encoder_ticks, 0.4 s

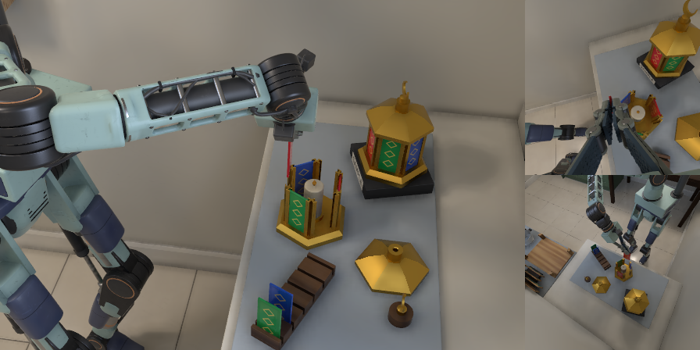R joints 43 71 86 93 -40 67 -64, 515 188 265, -15 56 -81, 97 26 0, 3. Torso joints 399. Base. Camera 836 -681 1073, -28 65 -71, 92 40 0
2541,2860,3025,3111,1597,2810,1315,3,399,0,0,2048

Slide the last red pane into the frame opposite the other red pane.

2536,2866,3014,3115,1591,2800,1312,0,399,0,0,2048
